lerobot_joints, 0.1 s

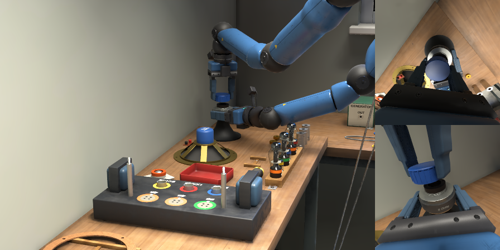R joints -37 25 46 -109 -36 -63, 682 82 88, 99 6 -8, 6 -100 0, 78. L joints -12 46 58 -1 -103 165, 676 90 154, 2 1 -100, -45 -89 -2, 55. Torso joints 736. Base. Camera -916 1571 643, 74 -62 -26, -64 -77 -2
{"right_j1.pos": -36.9, "right_j2.pos": 25.0, "right_j3.pos": 45.9, "right_j4.pos": -109.4, "right_j5.pos": -35.6, "right_j6.pos": -63.4, "right_grip.pos": 82, "left_j1.pos": -12.2, "left_j2.pos": 46.3, "left_j3.pos": 57.8, "left_j4.pos": -0.8, "left_j5.pos": -103.2, "left_j6.pos": 165.3, "left_grip.pos": 58, "t1.pos": 735.9, "forward.pos": 0.0, "left.pos": 0.0, "turn_left.pos": 0.0}

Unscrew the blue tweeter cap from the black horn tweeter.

{"right_j1.pos": -36.8, "right_j2.pos": 24.9, "right_j3.pos": 46.1, "right_j4.pos": -109.1, "right_j5.pos": -35.5, "right_j6.pos": -63.7, "right_grip.pos": 99, "left_j1.pos": -10.2, "left_j2.pos": 40.0, "left_j3.pos": 70.9, "left_j4.pos": -3.4, "left_j5.pos": -106.4, "left_j6.pos": 165.5, "left_grip.pos": 48, "t1.pos": 735.8, "forward.pos": 0.1, "left.pos": 0.0, "turn_left.pos": 0.0}
